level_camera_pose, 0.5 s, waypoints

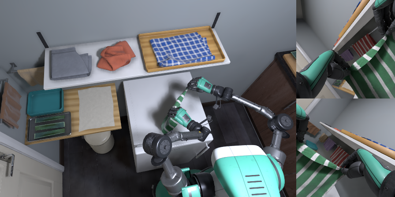R 292 1063 650, -62 71 33, -65 -70 29, 0, tips 15 37 125, 21 51 126, 4 48 126, -13 47 122, -28 49 110. L 185 1085 496, -52 71 48, 50 70 -50, 0, tips 15 -35 126, 22 -49 125, 5 -49 125, -13 -47 121, -27 -49 109. Base. Camera 1360, 4 88 47, 100 -4 0
R573766412438571533435430529000t500500500i500500500m500500500r500500500l500500500 L546771374448571548550570450000t500500500i500500500m500500500r500500500l500500500 B500500500

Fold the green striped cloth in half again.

R567772417437570534436428529000t501513495i499493497m500496498r500499500l500501500 L540778378447570548549571450000t501484495i499508497m500503499l500499500
